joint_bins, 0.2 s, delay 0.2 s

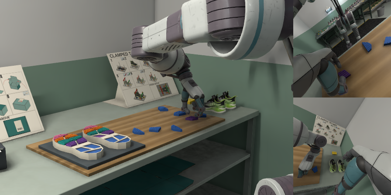R joints 72 48 -49 120 -130 96 -125, 650 -183 333, 0 0 -100, 100 0 0, 119, tips 21 -14 152, 30 130 154, 6 130 155. L joints 85 12 -98 54 118 -91 -121, 687 -6 31, 0 -1 -100, 94 35 -1, 19, tips 24 -31 133, 25 -86 135, 9 -54 93. Torso joints 556. Base. Camera -872 719 539, 92 -30 -24, -31 -95 0

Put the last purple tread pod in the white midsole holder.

128 128 128 128 128 128 128 255 128 128 128 128 128 128 128 128 128 127 127 128 127 128 128 127 26 128 126 128 129 130 128 128 128 128 128 128 128 128
